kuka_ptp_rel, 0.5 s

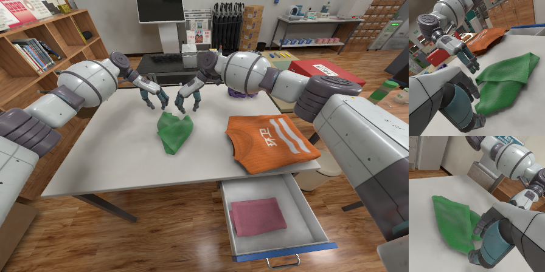R joints 110 24 -85 66 119 -68 -68, 831 17 888, -1 8 -100, -19 98 8, 40, tips 21 28 153, 30 88 155, 6 88 154. L joints 103 31 -67 54 112 -84 -80, 879 191 885, -2 -8 -100, 13 99 -9, 40, tips 21 -28 153, 30 -88 154, 6 -88 154. Torso joints 403. Base. Head -6 49. Camera 225 -8 1351, 66 -6 -75, -10 -100 0

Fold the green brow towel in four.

R: PTP_REL {A1 -0.93, A2 -3.45, A3 -2.27, A4 -4.48, A5 -0.64, A6 -2.01, A7 -5.80}
R: GRIP(40.1)
L: PTP_REL {A1 -0.76, A2 -2.86, A3 -1.62, A4 -3.38, A5 -2.43, A6 -1.03, A7 -5.10}
L: GRIP(40.2)
